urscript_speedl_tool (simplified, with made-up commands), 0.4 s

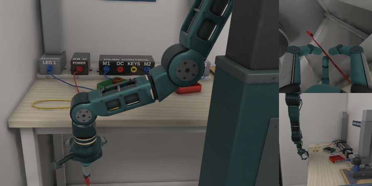R -144 525 758, -12 71 70, -13 -71 70, 19, tips 0 -19 135, 16 9 134, -14 8 134. Base. Camera 1189, 2 38 93, 100 -4 0

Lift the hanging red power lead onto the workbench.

speedl(in_tool([0.000, 0.004, 0.007, 0.00, 0.00, 0.00]), a=5)
rq_move(220)
set_thumb([0.000, 0.006, 0.004])
set_index([-0.001, 0.001, 0.006])
set_middle([0.000, 0.001, 0.006])
set_base([0.000, 0.000, 0.000])
